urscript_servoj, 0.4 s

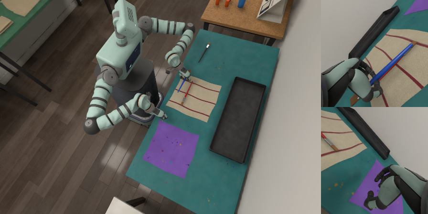R joints 57 92 -41 138 82 -84 95, 461 -267 92, 0 0 -100, 100 0 0, 17, tips 14 19 91, 14 60 92, 5 37 63. L joints 82 46 -64 125 85 -121 131, 486 61 66, 1 1 -100, -100 0 -1, 3, tips 15 -27 90, 15 -47 91, 5 -38 52. Torso joints 155. Base. Camera 732 -574 1117, -27 33 -91, 89 45 -10
servoj([1.0020, 1.5984, -0.7196, 2.4153, 1.4344, -1.4647, 1.6496]) # right
rq_move(202) # right
set_thumb([0.014, 0.019, 0.091]) # right
set_index([0.014, 0.060, 0.092]) # right
set_middle([0.005, 0.037, 0.063]) # right
servoj([1.4393, 0.8027, -1.1133, 2.1784, 1.4918, -2.1148, 2.2818]) # left
rq_move(247) # left
set_thumb([0.015, -0.027, 0.090]) # left
set_index([0.015, -0.047, 0.091]) # left
set_middle([0.005, -0.038, 0.052]) # left
set_torso([0.155])
set_base([0.000, 0.000, 0.0000])

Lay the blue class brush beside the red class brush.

servoj([1.0012, 1.5993, -0.7190, 2.4156, 1.4339, -1.4621, 1.6488]) # right
set_middle([0.006, 0.037, 0.062]) # right
servoj([1.3764, 0.6406, -1.2193, 2.0757, 1.2255, -2.0901, 2.3161]) # left
rq_move(255) # left
set_thumb([0.016, -0.034, 0.087]) # left
set_index([0.017, -0.040, 0.088]) # left
set_base([0.000, 0.000, 0.0001])
